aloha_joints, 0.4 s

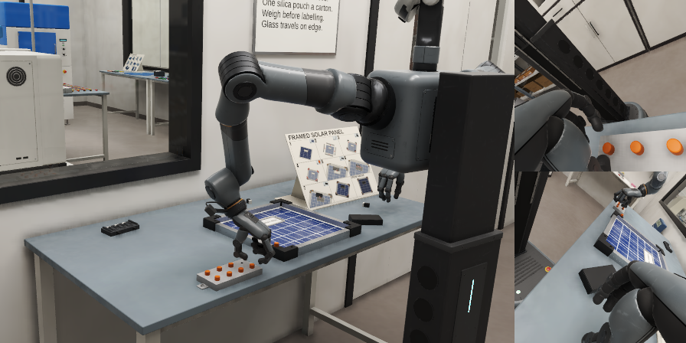R joints 71 90 -121 98 -25 44 54, 393 -323 76, 0 0 -100, -9 100 0, 39, tips 17 19 124, 26 75 125, 6 74 125, -13 40 66. L joints 67 99 -118 122 117 -55 -132, 227 389 35, 0 0 -100, 77 64 0, 18, tips 17 -22 108, 26 -70 109, 6 -44 75, -13 -40 66. Torso joints 728. Base. Camera -882 1161 620, 80 -55 -24, -56 -83 4
[1.173, 1.732, -2.059, 2.123, 2.048, -0.964, -2.304, 0.19, 0.017, -0.022, 0.108, 0.026, -0.070, 0.109, 0.006, -0.044, 0.075, -0.013, -0.040, 0.066, 1.234, 1.579, -2.114, 1.718, -0.440, 0.776, 0.943, 0.41, 0.017, 0.019, 0.124, 0.026, 0.075, 0.125, 0.006, 0.074, 0.125, -0.013, 0.040, 0.066, 0.728, 0.000, 0.000, 0.000]

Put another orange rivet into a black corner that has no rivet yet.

[1.140, 1.680, -2.058, 2.082, 2.057, -0.928, -2.317, 0.10, 0.017, -0.027, 0.108, 0.026, -0.061, 0.109, 0.006, -0.044, 0.075, -0.013, -0.040, 0.066, 1.234, 1.579, -2.114, 1.718, -0.440, 0.776, 0.942, 0.41, 0.017, 0.019, 0.124, 0.026, 0.075, 0.125, 0.006, 0.074, 0.125, -0.013, 0.040, 0.067, 0.728, 0.000, 0.000, 0.000]
